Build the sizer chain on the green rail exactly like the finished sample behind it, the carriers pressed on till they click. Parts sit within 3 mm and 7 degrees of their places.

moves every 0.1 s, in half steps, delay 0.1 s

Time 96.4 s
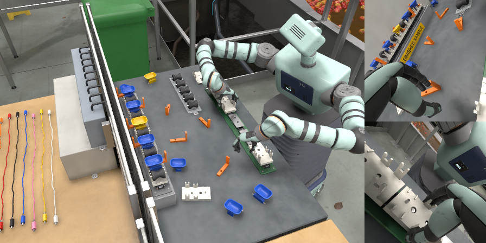C543 R551749554500600501595500533061t513501604i516574605m503574605e529707616 L552740460501600500591499458030t513482605i517440605m503439605e647707445

R501424503t500494500 L445528474499550502500t501487496i500513497m500507498
R498414512t500498500i501504500m500504500 L464520483499536502500t500497499i500502500m500501500
R487432542500502500500 L484508492499518502500t501487497i500506499m500503499
R472464573t500502500 Lt499504502i500494501m500498501
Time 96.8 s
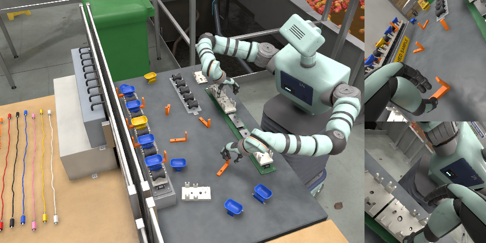C543 R549734560500600500595500532070t513497604i517580605m503580605e531699620 L545744457500600501579500439015t513473602i517447604m503443604e633713451

R465492587500502500500 L501496503
R463510591 L501496503i500495501
R462516590503502499500
R462518590502504501500
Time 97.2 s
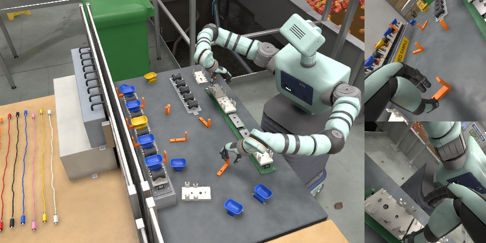C543 R540736580501600500595499530069t513498604i517580605m503580605e537697638 L545744457500600500580500440025t512479605i518441605m503441605e633713451

R462518590
R463518591502502501500
R463516591502502501500
R462516590502502501500
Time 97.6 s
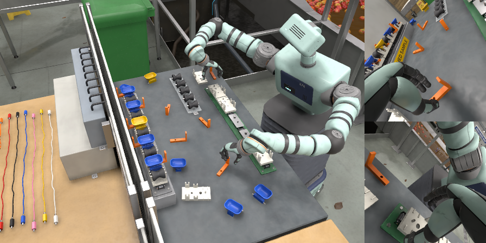C543 R531740600501600500596499528069t513498604i517580605m503580605e545696651 L545744457500600500580500440025t512479605i518441605m503441605e633713451

R462518590502502501500
R465518587
R473512571501502503500
R480508550
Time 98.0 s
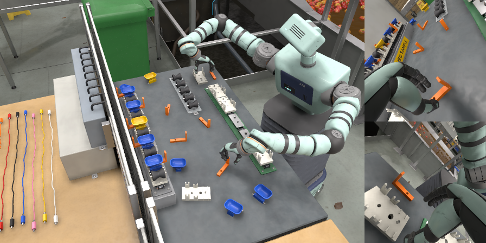C543 R524743615501600499597500526069t513498604i517580605m503580605e552695659 L545744457500600500580500440025t512479605i518441605m503441605e633713451

R490504528
hold
hold
hold
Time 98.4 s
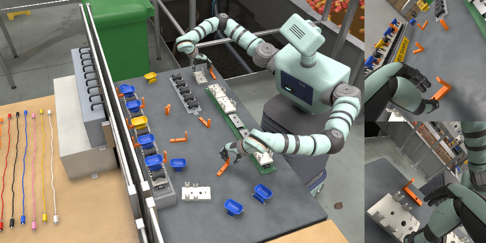C543 R523744619500600500597500526069t513498604i517580605m503580605e553695660 L545744457500600500580500440025t512479605i518441605m503441605e633713451

hold
hold
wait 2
L481528500500502500500
L458556500
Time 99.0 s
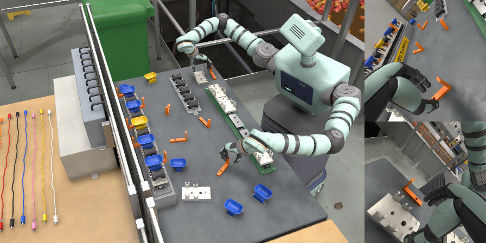C543 R523744619500600500597500526069t513498604i517580605m503580605e553695660 L543746457500600500579500439025t512479605i518441605m503441605e631714452

L458556498
L473540497
L491524497
L503516499
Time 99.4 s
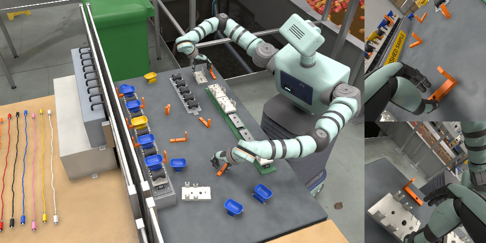C543 R523744619500600500597500526069t513498604i517580605m503580605e553695660 L536757456500600500579500439025t512479605i518441605m503441605e623719458

L504514499
L504514501
hold
hold
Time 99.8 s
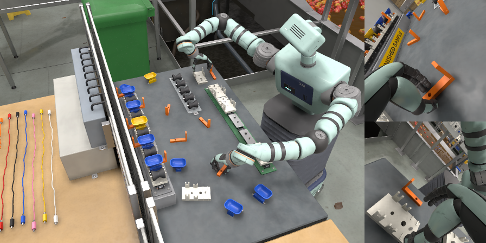C543 R523744619500600500597500526069t513498604i517580605m503580605e553695660 L536759456500600500579500439025t512479605i518441605m503441605e623720458

hold
Lt501496500i500502500m500502500
L504498499t501494500i500505500m500505500
Lt500494500
L504498501t500495500i500505500m500505500
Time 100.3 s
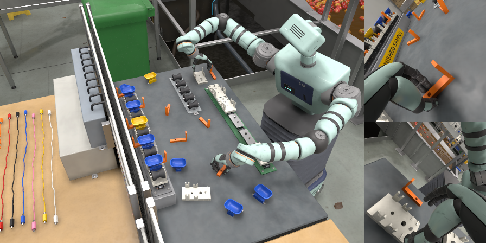C543 R523744619500600500597500526069t513498604i517580605m503580605e553695660 L536760456500600500579500439015t513474605i517446605m503446605e623721458

Lt500495500i500505500m500505500
Lt500495500i500505500m500505500
Lt500499500i500502500m500503500
Lt501492497i500504498m500501499
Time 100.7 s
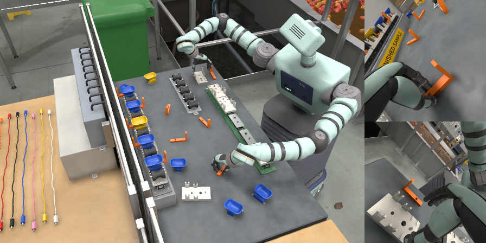C543 R523744619500600500597500526069t513498604i517580605m503580605e553695660 L536759456500600500579500439011t513473605i518449606m503449606e623720458

Lt501485495i500508497m501503498
Lt502480492i500511496m501505497
L504492501t502482493i499511496
L506470502i499512496m500506497
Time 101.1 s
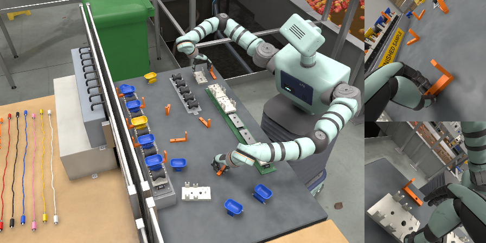C543 R523744619500600500597500526069t513498604i517580605m503580605e553695660 L536759456500600500579500439009t513470604i518449605m504448605e623720458

L506446508e497468503
L508434537500506500500
L511436565500510500500
L514454586500514500500
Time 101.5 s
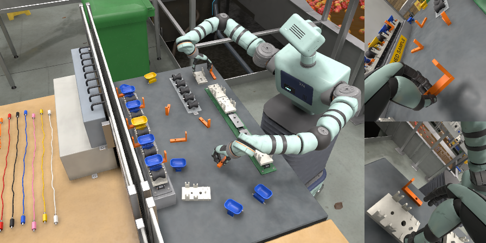C543 R523744619500600500597500526069t513498604i517580605m503580605e553695660 L537746466500600500576500435009t513470604i518449605m504449605e625714457

L515472595500516500500
L516484599500516500500
L514488603502516501500
L514488603502516501500
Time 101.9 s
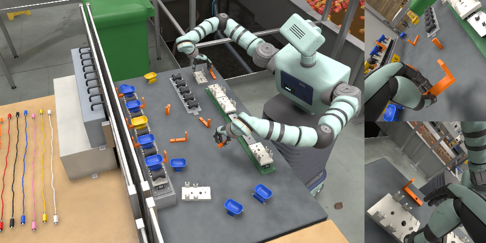C543 R523744619500600500597500526069t513498604i517580605m503580605e553695660 L540743488500600499568500426009t513470604i518449605m504449605e625712457

L514486603503516499500e481488519
L515484601501516498500
L515486601500516500500
L513486600502516501500
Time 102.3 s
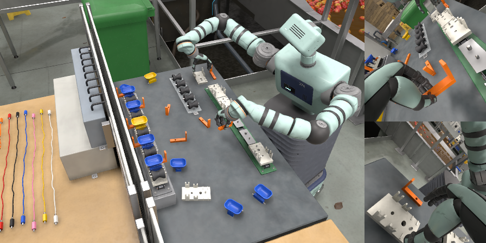C543 R523744619500600500597500526069t513498604i517580605m503580605e553695660 L542741508500600499559499420009t513470604i518449605m504449605e621709461

L513486600502516501500
L515484601502516501500
L515484601500516500500
L515484601500516500500
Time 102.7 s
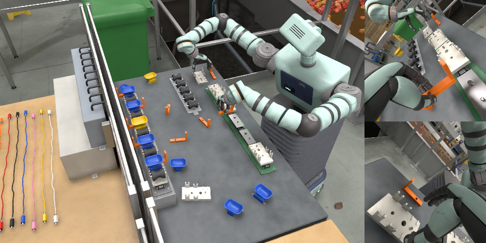C543 R523744619500600500597500526069t513498604i517580605m503580605e553695660 L545738533500600499548499412009t513470604i518449605m504449605e614707469

L515486601502516501500
L514486598502516501500
L515490596500516500500
L514510592500514500500
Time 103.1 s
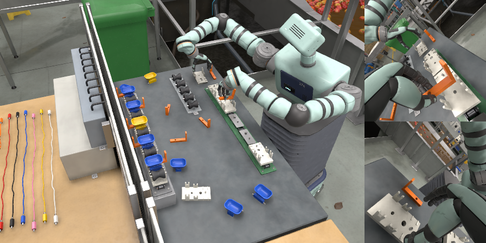C543 R523744619500600500597500526069t513498604i517580605m503580605e553695660 L547736552500600499538499408009t513470604i518449605m504449605e606704482

L512530579502512501500
L507542545e487524525
L504544512502502501500
L504526499
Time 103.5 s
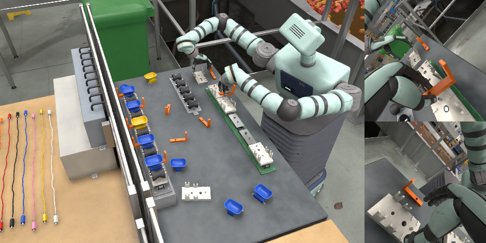C543 R523744619500600500597500526069t513498604i517580605m503580605e553695660 L548745563500600499533499406009t513470604i518449605m504449605e603709488

hold
hold
hold
L500492494504488495500
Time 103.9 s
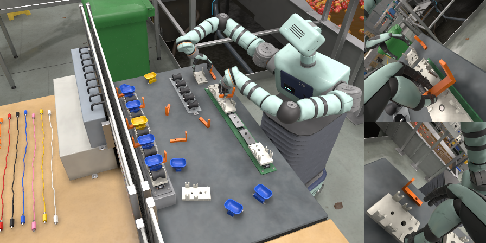C543 R523744619500600500597500526069t513498604i517580605m503580605e553695660 L548746563500600500533500405009t513470604i518449605m504449605e603709488

L500488489509478493500
L501490492508486494500
L503494497
L504496499500498500500
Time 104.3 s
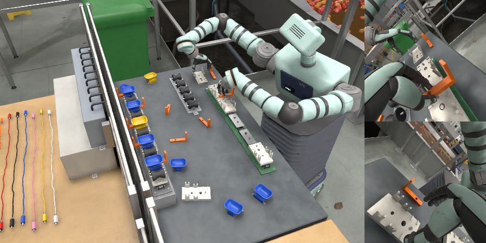C543 R523744619500600500597500526069t513498604i517580605m503580605e553695660 L548745562504600505542503409009t513470604i518449605m504449605e604709485

hold
hold
L502498501503508492500
L500498500508514484500
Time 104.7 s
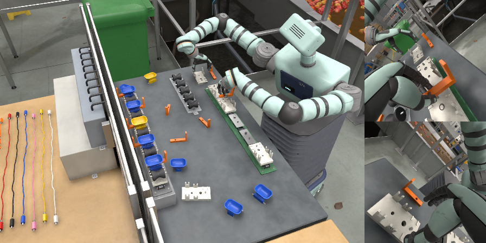C543 R523744619500600500597500526069t513498604i517580605m503580605e553695660 L548745562506600505541502409009t513470604i518449605m504449605e604710486

L498500499509514480500
L500502500507512481500
L502498501504508489500
hold
